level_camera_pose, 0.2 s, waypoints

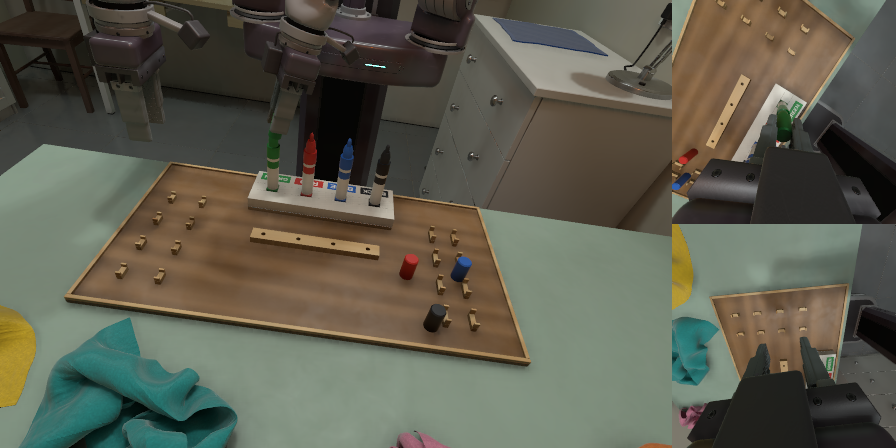R -237 275 494, -1 100 0, -2 0 100, 45. L -61 293 578, -22 97 -6, -28 0 96, 22. Base. Camera 465, 8 66 75, 99 -12 0
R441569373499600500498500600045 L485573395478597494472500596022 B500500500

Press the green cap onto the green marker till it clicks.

L485574395477597494472500596012
